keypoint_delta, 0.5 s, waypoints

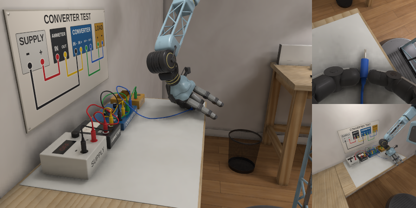R 156 399 1029, 49 79 37, 72 -12 -68, 10, tips 0 -18 158, 30 124 157, 0 15 160, -30 124 157. Camera 408, 0 35 94, 100 0 0

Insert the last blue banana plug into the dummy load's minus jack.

R499500501509500491493502505t500505498i500497502m500490497r500498502
